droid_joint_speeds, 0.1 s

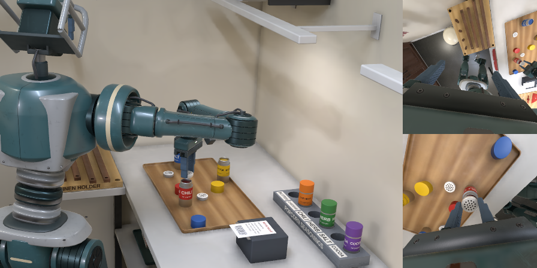R joints 73 81 -83 126 -98 84 -33, 340 -334 124, -1 0 -100, -98 20 1, 36. L joints 156 23 -124 81 -34 102 -135, 393 140 517, 0 0 -100, 0 -100 0, 110. Torso joints 461. Base. Camera -1436 -773 933, 91 21 -35, 23 -97 4

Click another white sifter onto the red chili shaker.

[-0.10, -0.04, -0.06, -0.03, -0.12, -0.12, 0.02, 1.00, 0.00, 0.00, 0.00, 0.00, 0.00, 0.00, 0.00, 0.00, 0.000, 0.000, 0.000, 0.00]
